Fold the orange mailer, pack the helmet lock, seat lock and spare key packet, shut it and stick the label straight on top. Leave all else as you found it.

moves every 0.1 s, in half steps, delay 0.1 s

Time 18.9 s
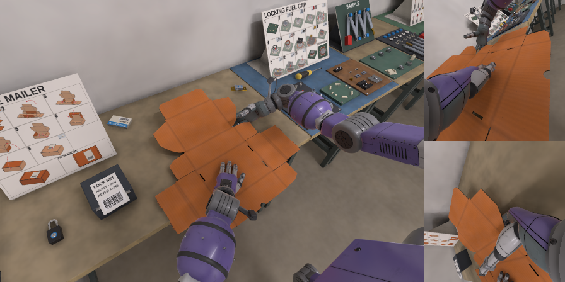C550 R527657408419500441466582546096t515488623i521607624m504607625r487607622e607618359 L521681342502599515484515403031t555396574i526357597m505344598r483354596e493624241

L501536496
Ri501498501 L502530494
Li501502503m500507508
Ri501497501 Lm500508510
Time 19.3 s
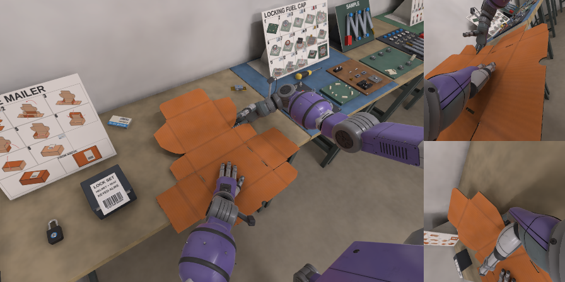C550 R527656408419500441466582546096t515488623i521607624m504607625r488607622e607618359 L521685342503598519484520403034t555396574i526353592m504341595r482352593e495626240

L501520496i501504505m500509511r500504505
Li501505506m500510512r500504506
Li501505507m500510512r500505506
R498496499503500502500 Li501506507m500511513r501505507
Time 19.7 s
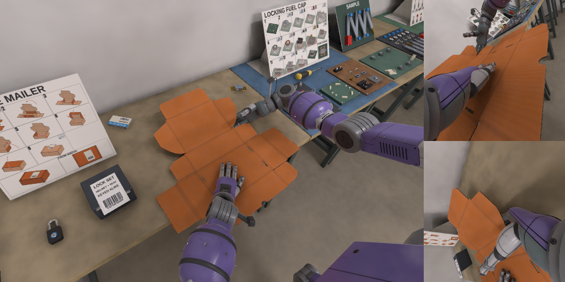C550 R527656408419500441466582546096t515488623i521606624m504607625r488607622e607618359 L521685342503598520484521403033t555396574i526354593m504342596r482352594e495627239

R504486485519498512500 Li501507508r501505505
R513472470531498522500 Lm501510512r501505506
R525458458530498523500i501497501e561574441 Li502506507m501511512
R530450452525498520500 Li502506507m501512513r501506507
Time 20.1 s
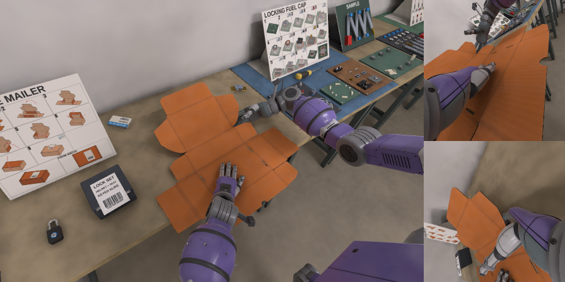C550 R529652404419500441458570557096t515488623i521607624m504607625r488607621e612626353 L521684343503598521484521404032t555396574i526355595m504343598r482354596e495627239

R533458447528498522500 Lr501506506
R536472447535500527500i500497501 Li501506506m500513513r501506506
R536486447538500529500 Lm500513513
R539494447540498531500 Li501506506m500514514r500506506
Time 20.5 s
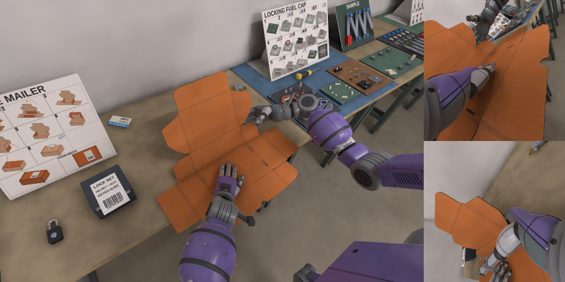C550 R537645393419501441448547571096t515488623i522605624m504607625r488607621e623638341 L521684343503598522484522404031t555396574i527356596m505345600r483355597e495627239

R538504448538498529500e538528438 Li501506506
R538512448538500529500i500497500e540522442 Lm500514514
R538520448538500529500r500498501e538516448 Lm500514514r501506506
R538528448536498528500i499497501e536512454 Li501506506m500514514
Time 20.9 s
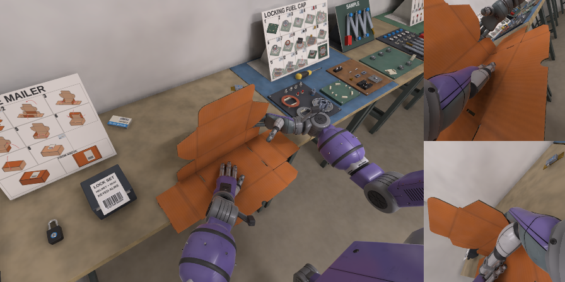C550 R545646382419501441441513580096t515488623i521602625m504607625r487608621e632645327 L521684343503598522484522404030t555396574i527357597m504345600r482356598e495627239

R538538448532498520500i499495502r500497501e532510459 Lm500515515r501506506
R534542450529498512500i499494502r500496501e523508457 Li501506506r501505506
R525534464519498505500i500496501e513506467 Li501506507
R514524478509498502500i500504499r499496501e508504481 Li501505506
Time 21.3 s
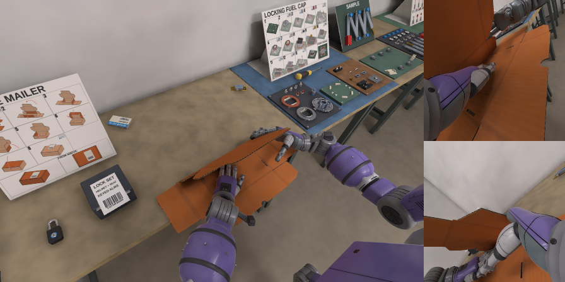C550 R553653371420504441441486579096t515488623i520597626m504607625r488609621e638647317 L521684343503598522484522404030t555396574i527357597m504346601r482356598e495627239

R507512491i501508498r499495501 Lm500516515r501505505
R499500502i500508498 Lr501504505
R483482522493500499500
R470466542481500498500 Li501505505r501504504
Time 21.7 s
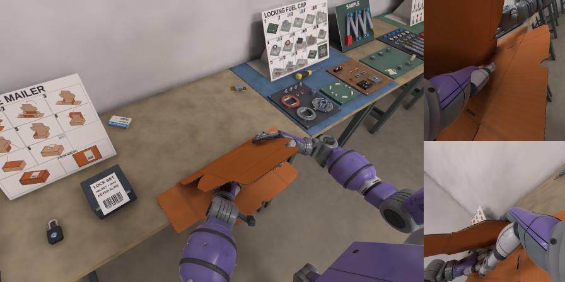C550 R554655370420505440440484579096t515488623i521605624m504607625r487607621e639648315 L521684343503598522484522404030t555396574i527357598m504346601r482356598e495627239

R459456557468500485500 Lr501507507
R454460563456500471500 Lm500516515r501506506
R451468566453502466500r500500501 Lr501503503
R453480567453502463500i501500500r500502500 Li501504504m500516515
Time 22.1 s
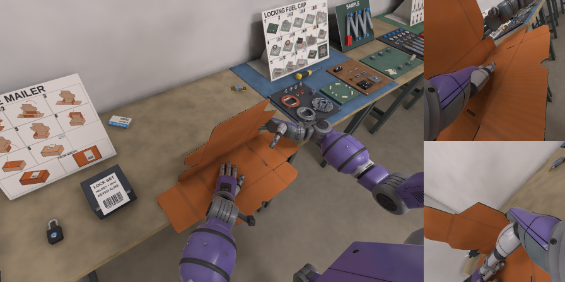C550 R545646382420500440440513579096t515488623i521606624m504607625r487604622e637645326 L521684343503598522484522404030t555396574i527357598m504346601r482356599e495627239

R458496561459500465500r501503499
R470506558471498465500
R500522543503492464500i500501500 Lm500517516r501503503
R528532526530484465500
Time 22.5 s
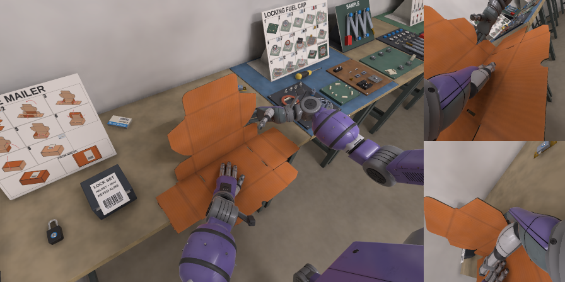C550 R538646394422505438447546571096t515488623i522605625m504607625r488607621e633636344 L521684343503598522484522404030t555396574i527357597m504346601r482356598e495627239

R541538516544478466500
R542538515546476467500 Li501504504m500518516r500503503
R539538515546476467500
R533536513540480471500 Lr500502502
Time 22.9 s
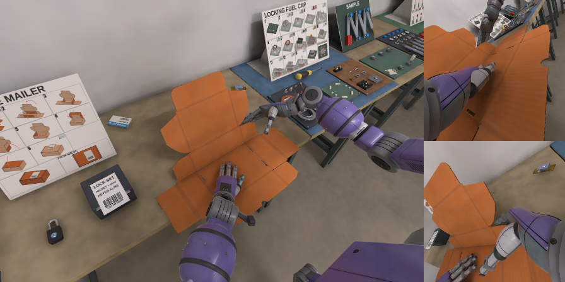C550 R547655397438543434445536575096t515488623i521606624m504607625r488607621e637630351 L521684343503598522484522404030t555396574i527357597m504346601r482356598e495627239

R521522509523488483500 Lm501518517
R509508502508496493500
R500502500 Lm501519517
Ri499498500
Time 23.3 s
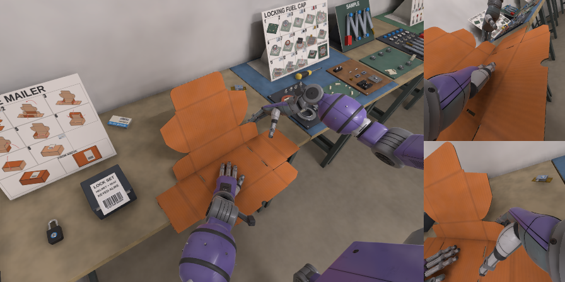C550 R551659398448559438443531576096t515488623i522607624m504607625r488607621e639628354 L521684343503598522484522404030t555396574i527357597m504345601r482355598e495627239

Li500504505
Ri499499500 Lm500520517r501502503
Li500503504
R496500502i500501500 Lm501520518
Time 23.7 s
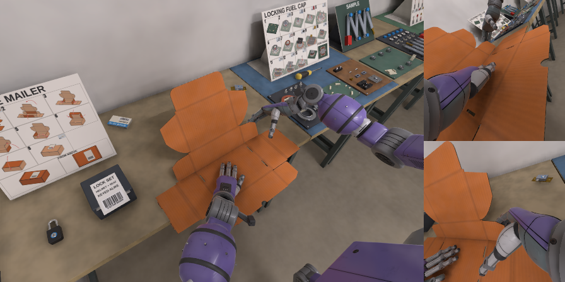C550 R551659398448558438443531576096t515488623i521605624m504607625r488607621e639628354 L521684343503598522484522404030t555396574i526357597m504346601r482355598e495627239

Li501503503m501520518r501502502
Lr501501501
Li501502503
Ri501496501m500498500r500499500 Li501503503r501502502
R508492486t500501500i500495502m500499500r500495500 Lm501521519
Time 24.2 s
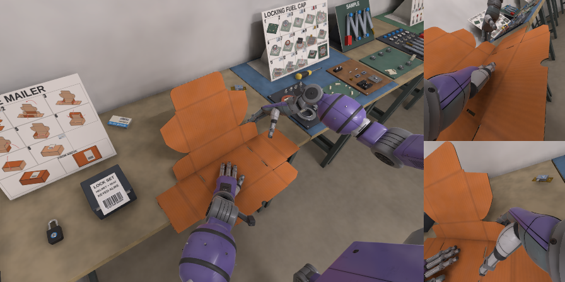C550 R551659398448558438443531576096t515488623i521606624m504607625r488607621e639628354 L521684343503598522484522404030t555396574i527356597m504346601r483355597e495627239

R521476466t500508502i500491503m500497501r500491500 Li501502502r500502502
R522470449t500519504i500486503m500494501 Li501503503
R509470439t501530504i500480503m500491501 Lm500522519
R484476439t500522503i500486502
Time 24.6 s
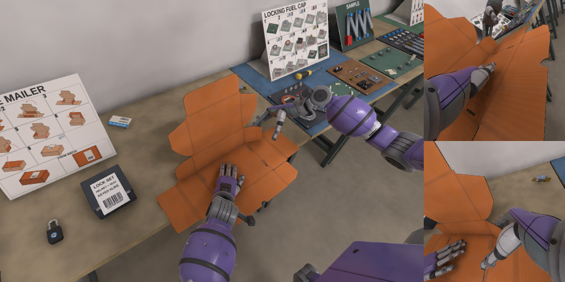C550 R554654390448559438444531577083t515501626i520596627m504601626r488598621e646629351 L521684343503598522484522404030t555396574i527357597m504346601r482355598e495627239

R460480444t500508501i500494501m500498501
R440492453i501496499m500497500r500496500 Li500503503
R427504466t500500499i501496499r500495500 Lm501522519
R425516482t500502500 Lm501523519
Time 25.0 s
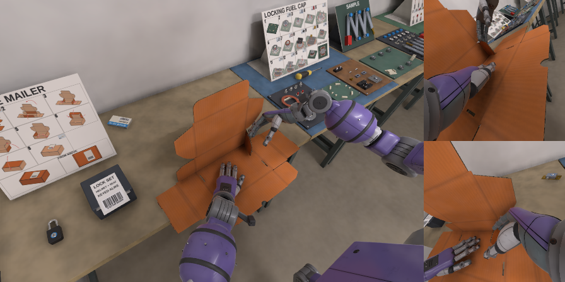C550 R545651380448559438444531577060t515515628i521585627m503595626r488596621e646631348 L521684343503598522484522404030t555396574i527357597m504346601r482355598e495627239

R431526497t500506499i499495499m501497500r499497500 Li501503504
R451520505t500507498i499495499m500496499
R479510504t500507498i500495499m500496500r500497500 Li501503503m501523520r501501501
R514494505t501512495i500493499m500490499
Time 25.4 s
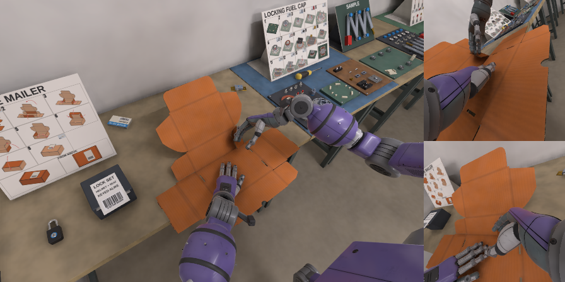C550 R533655378448558438443531576048t515522626i520579626m504590625r487592621e635633349 L521684343503598522484522404030t555396574i527357598m504346601r482356598e495627239

R550482511t500495498i501497499m500483499r500485500
R581474520t499486500i500504500m500490500r500491500
R605474531t499479501i500512500m500504501r500501500
R610476535502498501500t500484500i500513500m500513500r500509500 Li500503504m501524520
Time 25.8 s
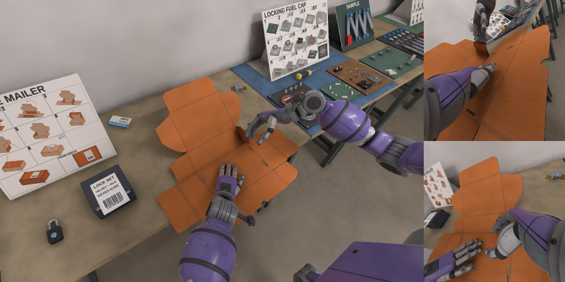C550 R545651381448559438444531577046t515517625i521579626m504576625r487581621e642631349 L521684343503598522484522404030t555396574i527357597m504346601r483356598e495627239

R611478533503498500500m500511500
R583482517517494501500 L501506488i500502503r500501501
R542488492539490502500t500498500 L501472488
R511494473553486503500 L500462490r500499500
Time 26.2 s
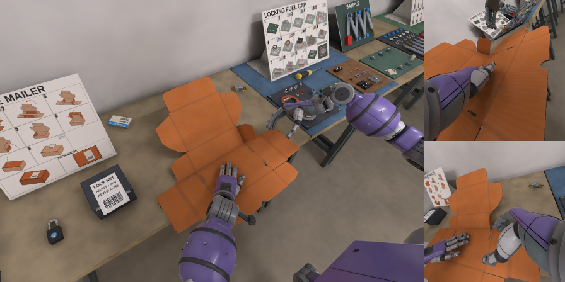C550 R566647386449564443441523578069t515505624i521589625m504589625r487590621e659626347 L521682342503598520484520403027t555396574i527358599m504349605r483356598e494626239

R505496464558484504500 L498474493i500499498m501520514
R507498462558484504500 L488492496492514501500i500498497r500500499
R508500463555486504500 L470498500494538501500m499506503
R508502463552488505500 L456500501494552501500m500502501
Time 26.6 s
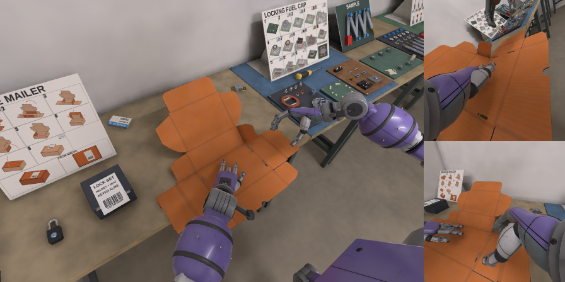C550 R567646380452582469433488573070t515504624i521589625m504589625r487590621e669626340 L520677342503599515477516404019t555396574i527358598m505366619r483356599e491622241

R508504461552486505500 L449500506496554499500m500499499r500501500
R507504458553486503500 L451498510496550499500m500497498r500501500
R509506456553486503500 L459496517498548499500m499495497r499496495
R510510452555486504500 L471504515500540500500m499493495
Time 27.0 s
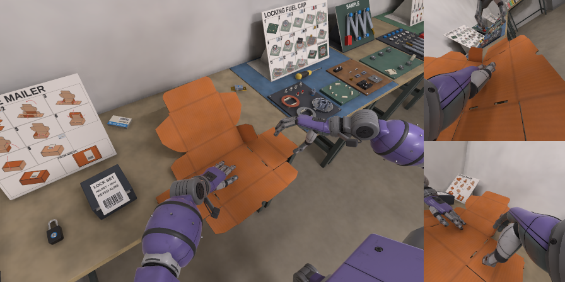C550 R569647371450587502427457553070t515504624i521589625m504589625r487590621e678626327 L509676344508599511439514422021t555396574i527357597m505363616r483360604e483611251

R509514449552486508500 L488530509500520500500m500490492
R505528435546484516500 L497550500m500489491r500497496
R495548415532482530500 L501552498m500491491r500501500
R489564403518482539500 L501544498m500497496
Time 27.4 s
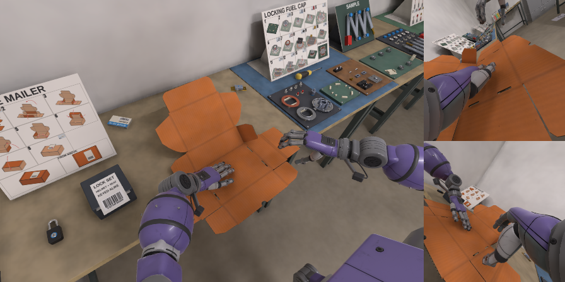C550 R570651361441578523428437529070t515504624i521589625m504589625r487590621e683625316 L507682345510599512432516428030t555396574i527357597m504347602r483357601e485614255

R489572400513482543500 L502536497m500500499r499498498
R483576411512482540500 L502532497m499501501r499499498
R466574446508488526500 Lm499503504r499500499
R451562485501494511500 Li500502503m499505507
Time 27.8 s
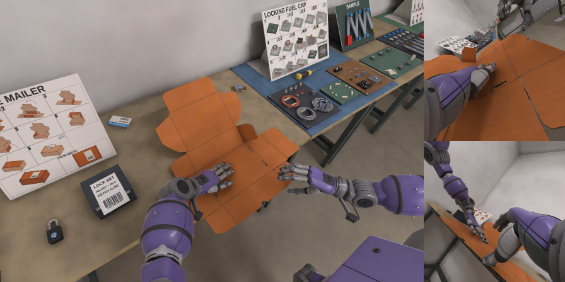C550 R566665341420555521446417513070t515504624i521589625m504589625r487590621e684625315 L507685346512598516433520428034t555396574i527353593m505342595r483352594e487617254

R444532517 Li500503504m499506508r499502502
R453508532497498500500 Li500504505m499507509r499503503
R474498523 Li500505506m499508510r499503502
R493500509 Li500505507m499508510r499503502
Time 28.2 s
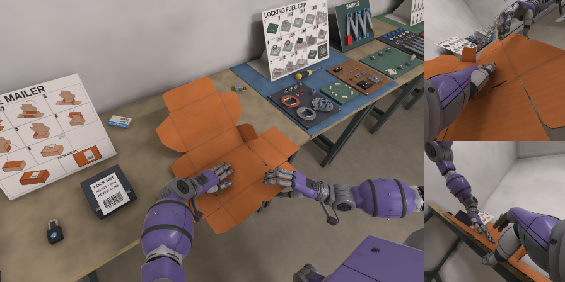C550 R556671343417553520449415512070t515504624i521589625m504589625r487590621e673633318 L507685346512598516433520429034t555396574i527354593m505342596r483353595e487617254

Li500505507m499507509r499503502
Lm499508509r499502501
Lm499508510r499501500
Li500506506m499509511r498501499
R500500503 Li500506507m499510511r498500498
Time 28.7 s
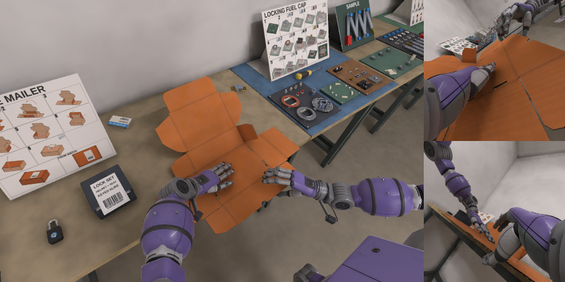C550 R556671343418553520448415513070t515504624i521589625m504589625r487590621e672634319 L507684346513598516433521429033t555396574i527354595m504343597r482353596e487617254

Li500505506m499511513r498499496
Li500506507m500512513r498498495
Li500506506r499498494
Lm499514514r501501501
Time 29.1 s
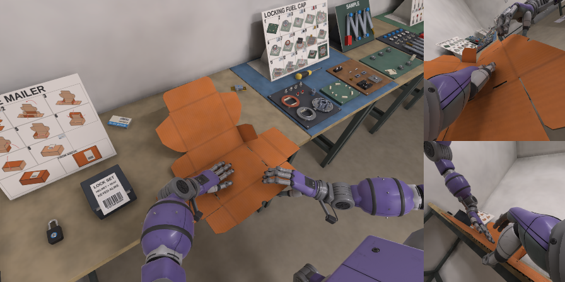C550 R556671343418553520448415513070t515504624i521589625m504589625r487590621e672634319 L507685346513598516433521429033t555396574i527354594m504343597r481352593e487617254

R499498504 Li500507507r502503506
R495476506499500492500 Li500508508
R488446509496500482500
R479432517494500475500t499501500 Li500508508r500502503
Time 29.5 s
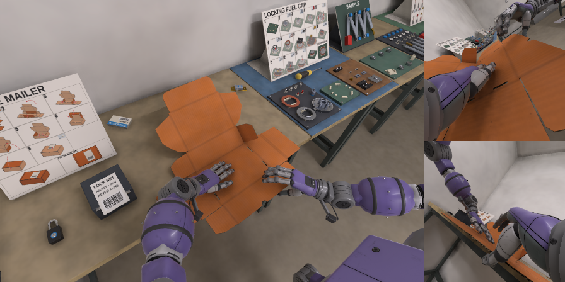C550 R555669344419555520446417513071t516503624i521589625m504589625r487590621e673633319 L507684346513598516433521429032t555396574i527356595m504344598r482353595e487617255

R469432527492500468500t499503500 Li500507507m499513514
R458442541491500465500t498505500 Lr501502502
R450454552491500463500t498506501 Li500506507m499514514r501501501
R447474562493500467500t498507501 Lm499515515r501502502
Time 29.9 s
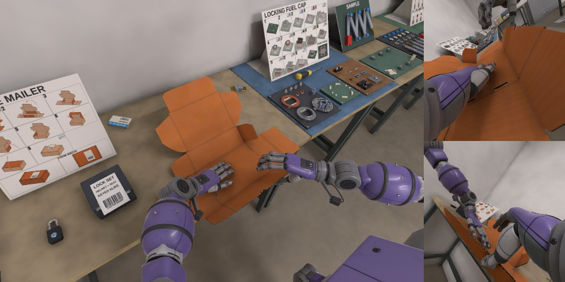C550 R550656349433572516430431517074t516500624i521589625m504589625r487590621e671635319 L507684346513598516433521429031t555396574i527356596m504344599r482354596e487617255

R447492565495500474500t498509501 Lm500516516r501503503
R453508557496500482500t497511501 Li500508509
R463518545497500488500t497511500 Lm500516516r501503503
R478516528t496512500 Lm500517517r501503504
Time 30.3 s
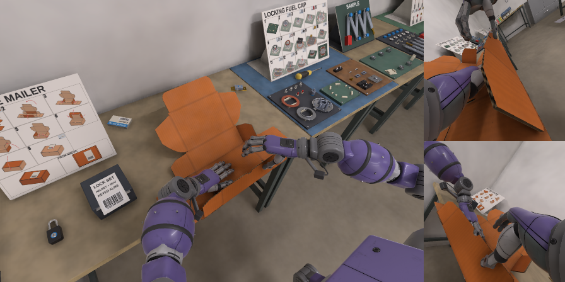C550 R540654360448585512418447520075t517500624i521589625m504589625r487590621e656638332 L507684346513598516433521429031t555396574i527356596m504345599r482355596e487617255

Rt497507500i500499500m500499500r500499500 Li500508508m500517517r501503504
R507504498t498504500i500498500 Lm500518517
R519498485m500498500r500498500 Lm500517516
R548500471t499504500i500498500m500499500r500497500 Lr501502502
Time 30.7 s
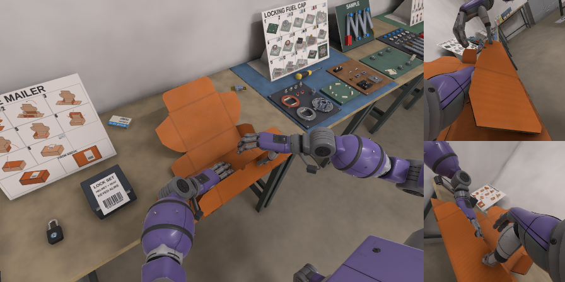C550 R538655363451586512416449520068t516505624i521589625m504589625r487589621e653638334 L507684346513598517433521429030t555396574i527357597m504345601r482355598e487617255

R577506463t499510500i500494500m500497500r500495500 Lm500517516
R595520475500502500500t499518499i500490500m500494499r500494500 Lm500518516
R598534498502504504500t499511499i500494500m500496499
R595538531503508510500t499496500i500499500m500497500r500498500 Li500506507m500518516
